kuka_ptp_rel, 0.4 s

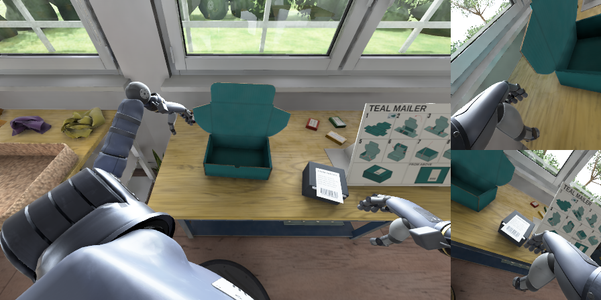R joints 31 53 -29 134 56 -80 35, 440 -171 871, -2 14 -99, 92 40 3, 68, tips 15 5 124, 21 88 125, 4 89 125, -13 89 121, -27 90 109. L joints 1 47 34 100 63 -88 -18, 448 522 839, 1 -7 -100, -99 13 -2, 71, tips 15 -4 125, 21 -90 126, 4 -90 125, -13 -90 122, -27 -90 109. Torso joints 593. Base. Head 36 48. Camera 114 46 1302, 54 39 -74, 59 -81 0

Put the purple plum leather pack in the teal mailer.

L: PTP_REL {A1 19.63, A2 3.93, A3 -16.88, A4 -24.99, A5 -2.14, A6 8.16, A7 -9.90}
L: GRIP(71.0)
